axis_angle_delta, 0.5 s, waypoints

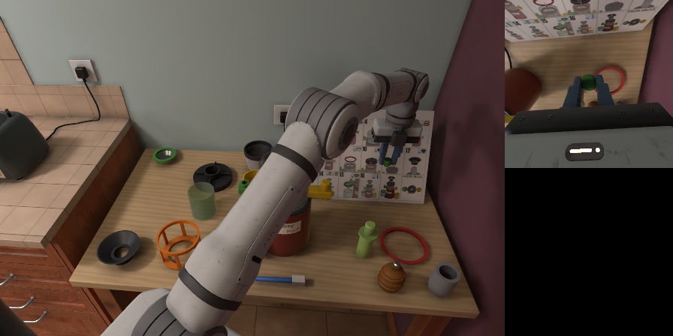R 746 -140 226, 0 0 -100, 44 -90 0, 22. Base. Camera -56 -226 816, 64 43 -64, 53 -85 -4

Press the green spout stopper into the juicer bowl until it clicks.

position: -7.1 7.9 9.0; rotation: 0.41 0.91 0.10 0.2; gripper: 1.2
base: 0.0 0.0 0.0
